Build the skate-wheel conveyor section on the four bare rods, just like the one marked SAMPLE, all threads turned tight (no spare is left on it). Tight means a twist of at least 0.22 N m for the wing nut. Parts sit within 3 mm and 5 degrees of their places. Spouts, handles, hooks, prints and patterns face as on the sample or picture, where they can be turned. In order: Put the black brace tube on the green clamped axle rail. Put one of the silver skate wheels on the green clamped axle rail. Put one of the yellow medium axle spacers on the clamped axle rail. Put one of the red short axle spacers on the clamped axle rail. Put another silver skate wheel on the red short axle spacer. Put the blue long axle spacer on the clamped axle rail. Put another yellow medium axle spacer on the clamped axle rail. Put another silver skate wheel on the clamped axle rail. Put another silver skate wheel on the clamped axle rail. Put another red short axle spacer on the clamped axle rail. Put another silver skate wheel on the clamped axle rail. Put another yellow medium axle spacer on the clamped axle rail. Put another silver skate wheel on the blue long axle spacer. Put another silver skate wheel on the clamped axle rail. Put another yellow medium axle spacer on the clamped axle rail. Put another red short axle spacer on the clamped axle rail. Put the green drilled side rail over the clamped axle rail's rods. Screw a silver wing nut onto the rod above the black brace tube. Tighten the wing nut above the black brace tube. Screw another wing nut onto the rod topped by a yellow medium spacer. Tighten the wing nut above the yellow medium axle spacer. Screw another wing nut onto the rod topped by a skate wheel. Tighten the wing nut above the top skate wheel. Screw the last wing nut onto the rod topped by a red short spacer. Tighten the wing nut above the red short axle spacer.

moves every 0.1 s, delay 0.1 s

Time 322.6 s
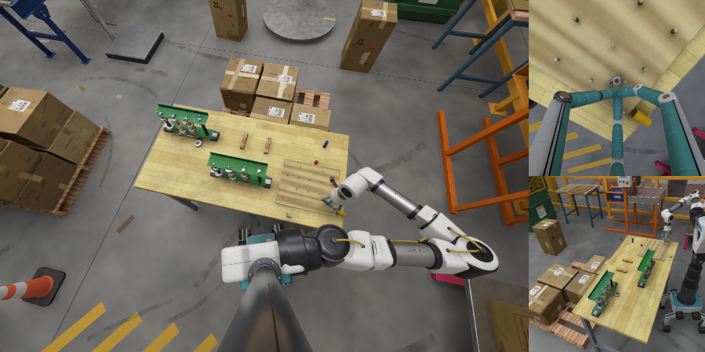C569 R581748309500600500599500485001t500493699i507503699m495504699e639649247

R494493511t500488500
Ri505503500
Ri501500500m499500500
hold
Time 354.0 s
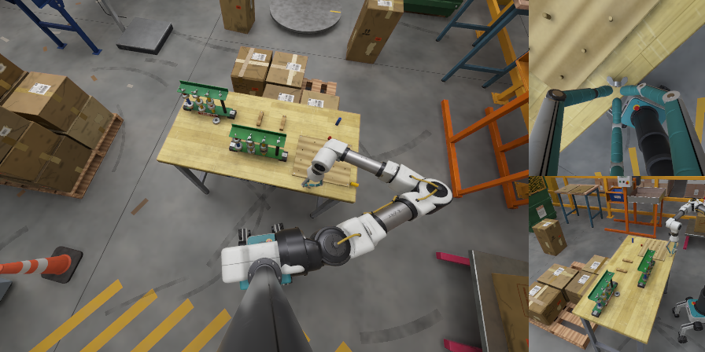C569 R556746336500600501503501400011t500487699i510506700m491506700e631655293

Rt500505500i495497500m505497500
Rt500505500i495497500m504497500
R499505499500502500500t500505500
R499511499500503500500t500502499i496498498m504498498
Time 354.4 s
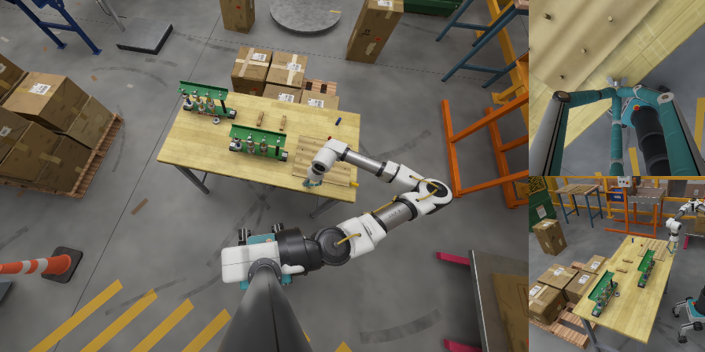C569 R556746336500600500503500400000t500493700i505503700m495503701e631655293

R499517499t500505498i492495496m509495496
R499517499t500506498
R499512499500501500500t500506498i492496497
Rm508496497
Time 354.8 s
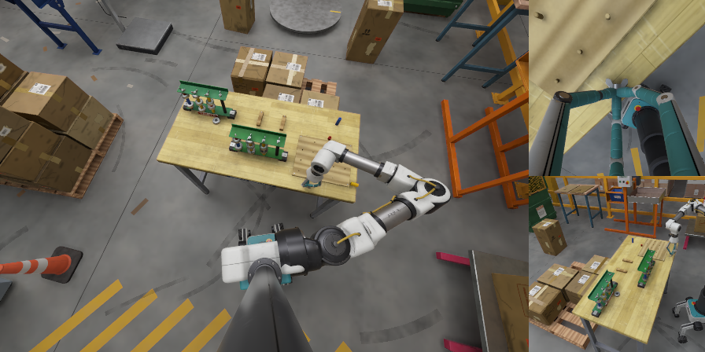C569 R556750336500600500500500400000t500494700i505502700m495502700e631656294

hold
R499500499
hold
hold
R499501499
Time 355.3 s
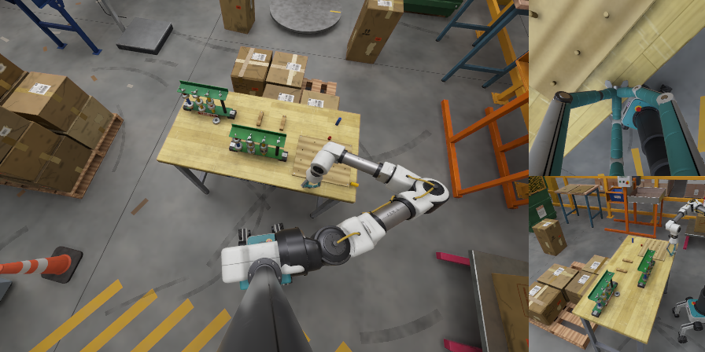C569 R556752336500600500500500400000t500494699i505502700m495502700e631657294

R498503499t500505498m507496497e500497500
R498504499
R498504499
R497503498i493495497
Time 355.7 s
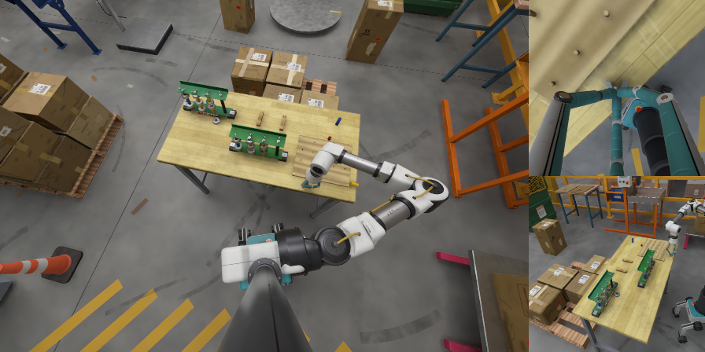C569 R556753336500600500500500400000t500494699i505503700m495502700e630657295

R495503497
R493503496t500504499
R491503495
R491503494i494496498m507496497
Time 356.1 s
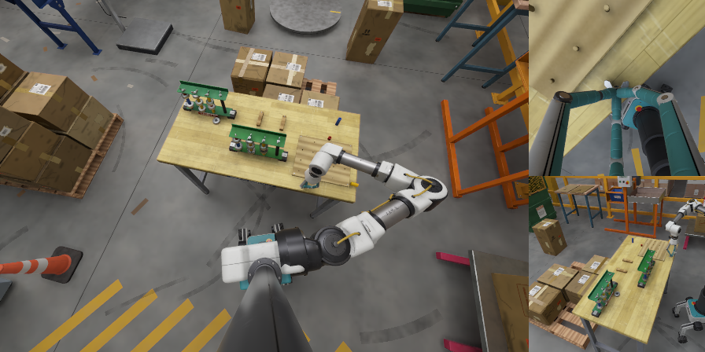C569 R555754336500600500500500400000t500494700i504501699m495502700e630657296

R491503493t500505498
R491504492
R491505493t500509496i490496496m511494495
R492505493t500510496i488494495m513493494
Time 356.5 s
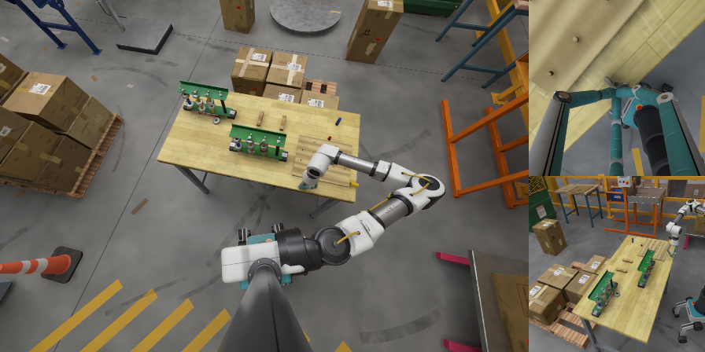C569 R552754334500600501500501400000t500493699i504502699m495502700e629657298

R493504494t500511496i486492494m515492493
R493497495
R495490496t500507498i490495497m510494496
R497485498t500508498i488494496m512493495
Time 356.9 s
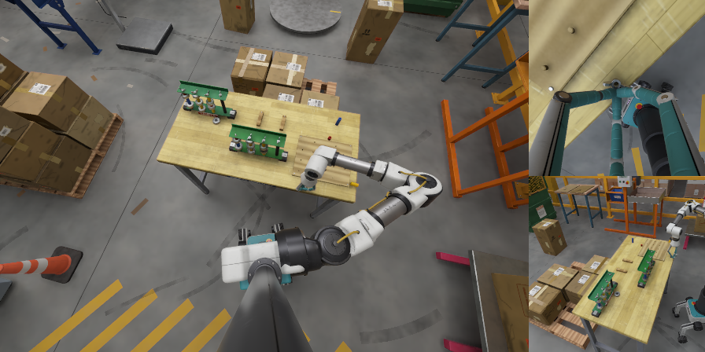C569 R550755333500600500500500400000t500494699i504502699m496502700e628658300

R500484499t500510497i486493495m514492494
R500488499t500511496i484492493m516491493
R500492500t500512495i483491492m517490492
Rt500514494i481490491m519489491
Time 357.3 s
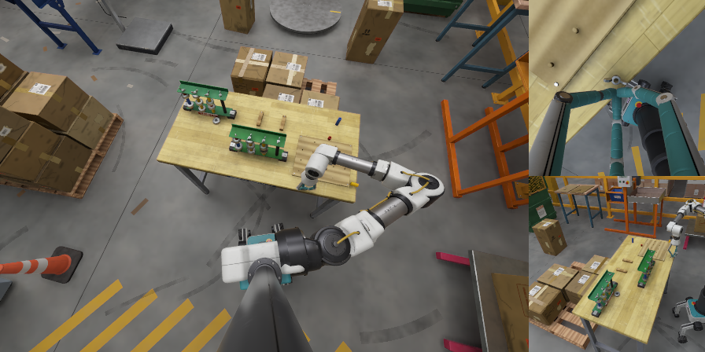C569 R550751333500600500500500400000t500494699i504502700m496502700e629657299

Ri480489491m520488491
Rt500506498i490495496m510494496
Rt500503499i493497497m506495497
R499498499t500503499i494498498m506496497
R500494499t500498499i499501498m500499498
R502490500t500488500i510507500m490505499
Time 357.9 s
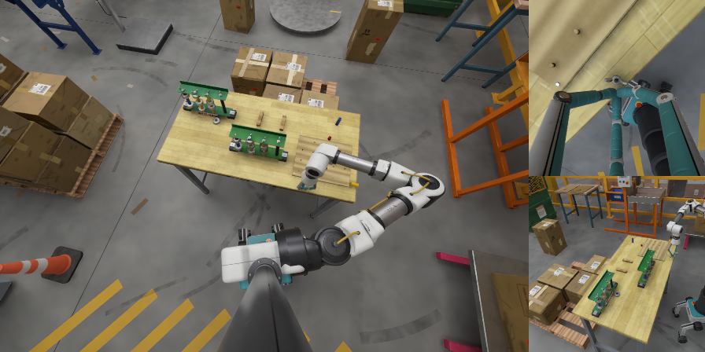C569 R550751333500600500500500400000t500494699i505502700m495503700e629656299

R507490503t500482500i516511500m483509499
R510492505t500485501i516509501
R509496504i509505500m491505500
Ri503501500
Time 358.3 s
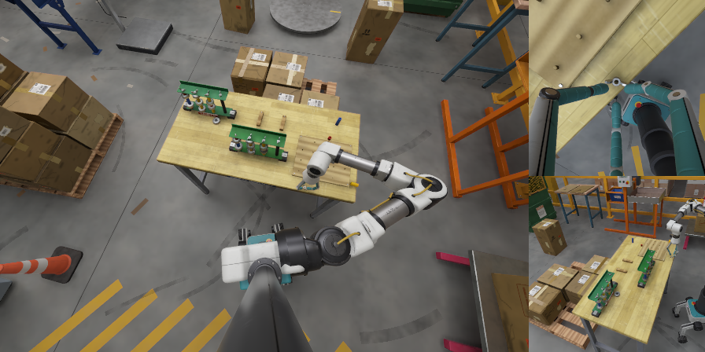C569 R552748334500600500500500400032t500477699i519512700m481510699e630656297

hold
Rm500501500
Ri499499500m501500500
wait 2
R499501499500503500500
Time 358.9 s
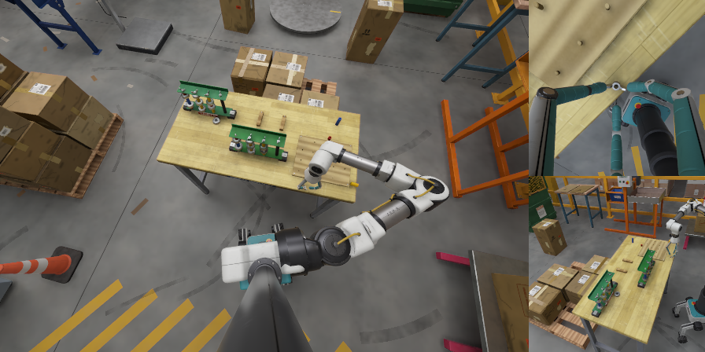C569 R553748335500600500500500400036t500475700i521512700m479512699e630656296

R499504500500506500500
R499508500500510500500
R498513501500511500500
R498517500500509500500
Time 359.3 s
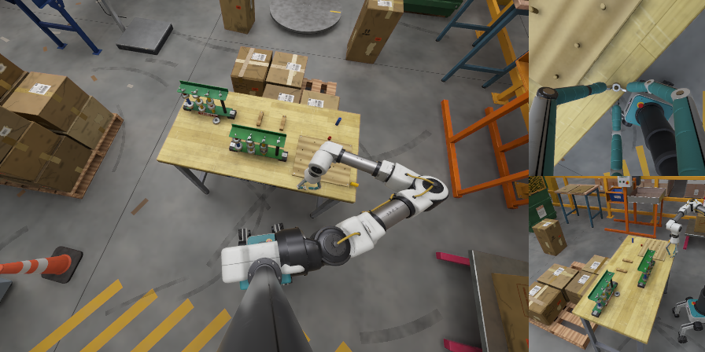C569 R553750335500600500493500400036t500475700i521512700m479512699e630656296

R498519500
R499518499
R499514499
R499508498
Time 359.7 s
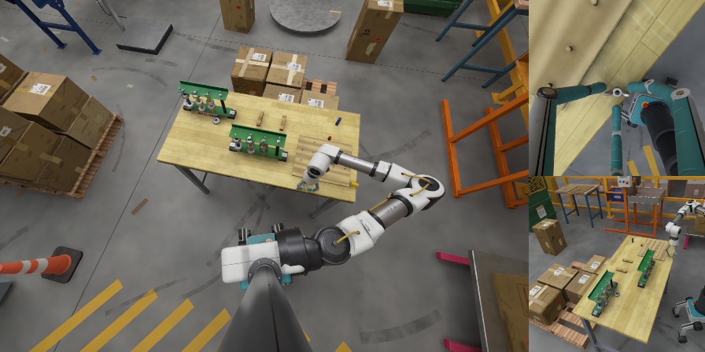C569 R553756335500600500487500401036t500475700i521512700m479512699e629658297

R499504498
R499501499
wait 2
Rt500506500i495497500m504498500
Rt500512500i491495500m509495500
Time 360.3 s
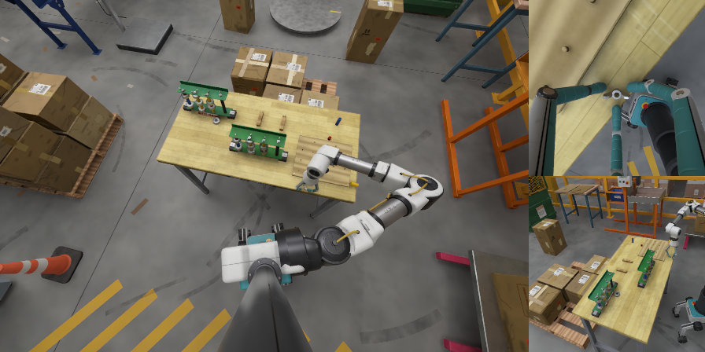C569 R553757335500600500487500401036t500475700i521512700m479512699e629658298

Rt500503499i496497499m503498499
Rt500507498i490494497m509495498
Rt500508497i488493496m511494497
hold
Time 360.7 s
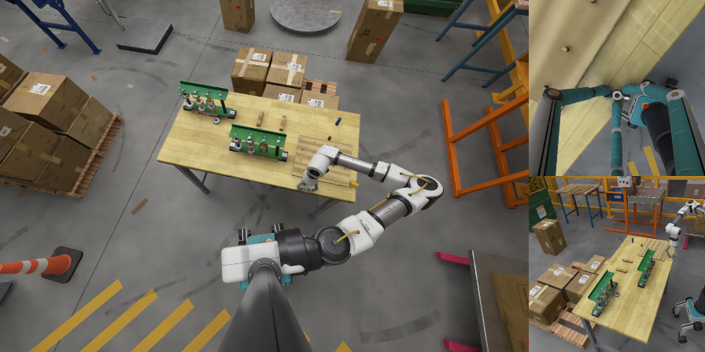C569 R553758335500600500487500401020t500483699i513507698m485508698e629658298

hold
Ri493497498
hold
hold
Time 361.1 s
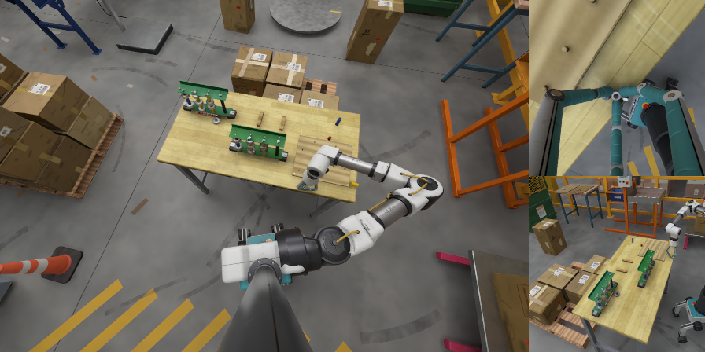C569 R553758335500600500487500401012t500487698i510505698m488506698e629658298

R499496499
R499491499
R496482501
R490474504
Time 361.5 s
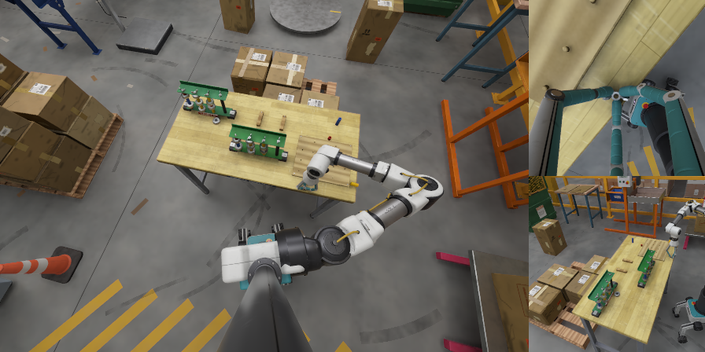C569 R553757335500600500487500401012t500487698i509505698m488506698e629658298

R479467511e491491517
R465463520e482489533
R454460528e472486546
R447459531e465488551
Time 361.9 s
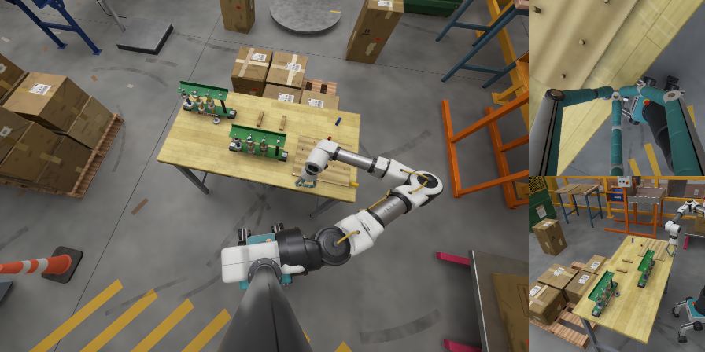C569 R548748338500600500487500401012t500487698i509505698m488506698e626656302

R444458533e461487551
R444458532500499500500e459486548
R443458533
R444458533
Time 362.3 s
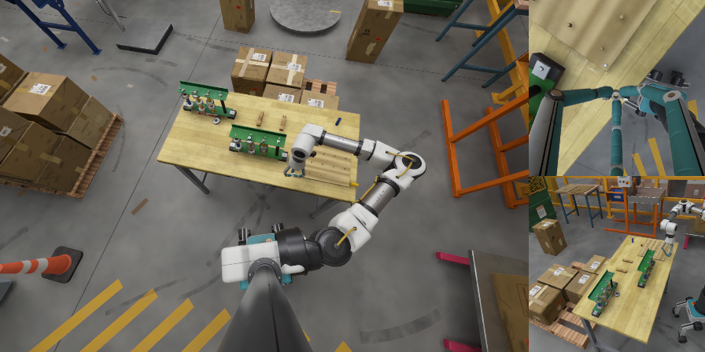C569 R532736348500600500487500401012t500487698i509505698m488506698e614652319

R444457533
R444457533501499500500
R444458532
R443458533
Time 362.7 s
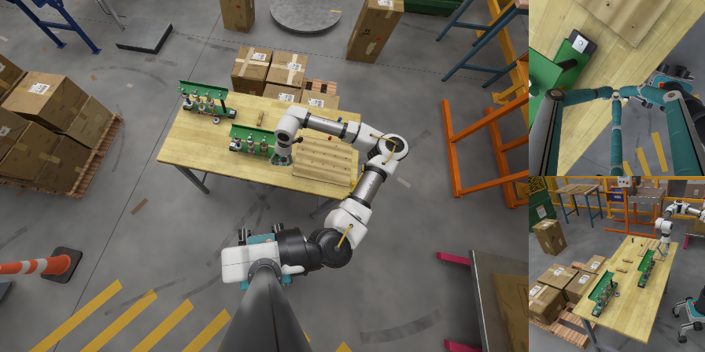C569 R515722359500600500488500401012t500487698i509505698m488506698e599646332

R443459533
R442461533500499500500
R441467534i494496498m508495497
R438473536
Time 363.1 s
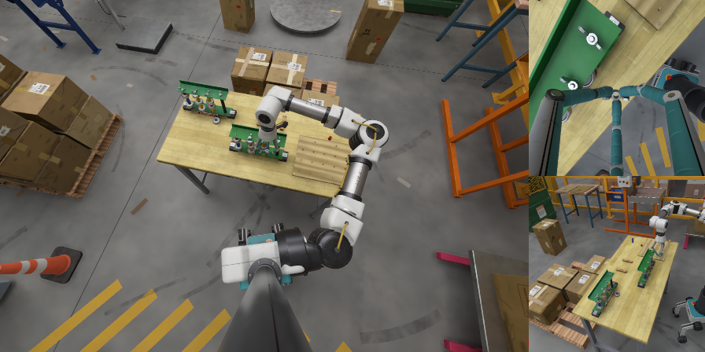C569 R498710370500600500489500401012t500487698i509505698m488506698e582640341

R436482538501499500500e433488516
R435491538e430493513
R437500537
R441509534
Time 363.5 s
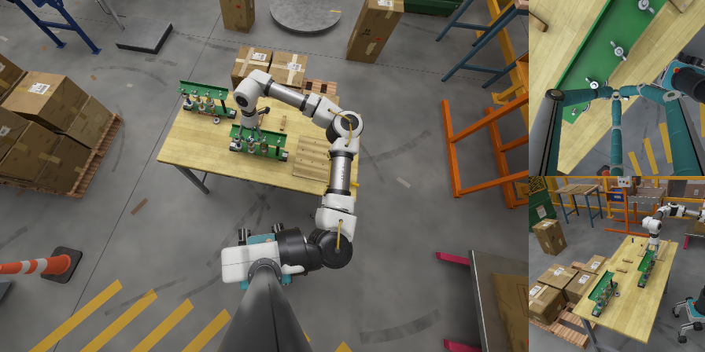C569 R479704382500600499490499401012t500487698i510505698m488506698e560637347

R450513529501499501500
R462513522
R475510514t500504499i493497497
hold
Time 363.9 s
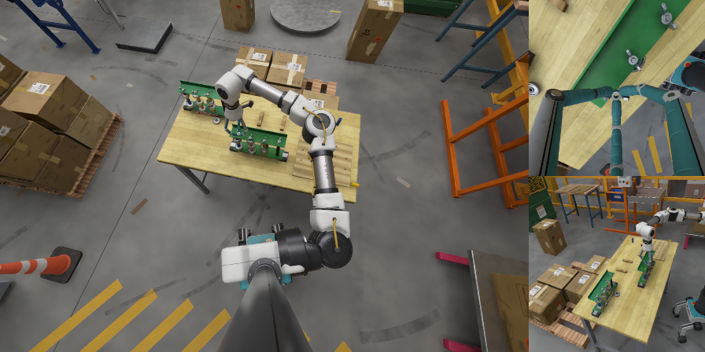C569 R464707392500600499491499400012t500487698i510505698m488506698e541639349

R494502502
hold
R499499499501500500500
R499499499
